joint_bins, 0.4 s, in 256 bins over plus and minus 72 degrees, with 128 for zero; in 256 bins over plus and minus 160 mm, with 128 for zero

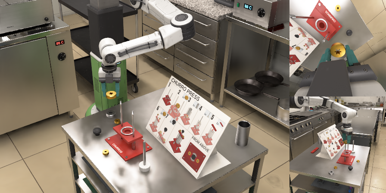R joints 1 87 106 111 -81 -76 -80, 547 -321 1068, 0 0 -100, -54 -84 0, 49. Torso joints 606. Base. Camera 1837 -976 1949, -71 46 -53, 55 83 -1

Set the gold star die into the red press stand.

116 132 126 116 121 128 157 107 130 128 128 128
